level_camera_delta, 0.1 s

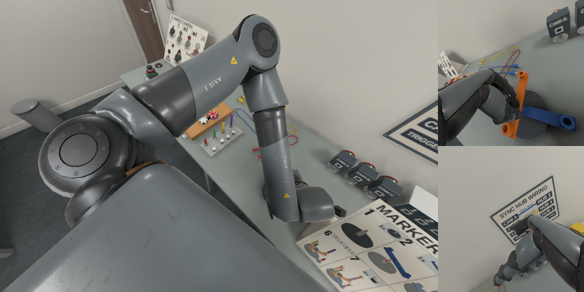R 489 135 115, -17 45 88, 98 12 13, 96, tips 17 -13 122, 29 106 123, 6 107 125, -18 107 121. L 250 550 170, 1 100 0, -17 0 -99, 27, tips 17 -21 124, 25 -63 125, 6 -66 125, -13 -40 66. Base. Head 37 57. Camera 635, 0 84 54, 100 0 0

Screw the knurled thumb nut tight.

R500500500 L499500500500512500482t502482495i499507497m500508497r500500498 B500500500
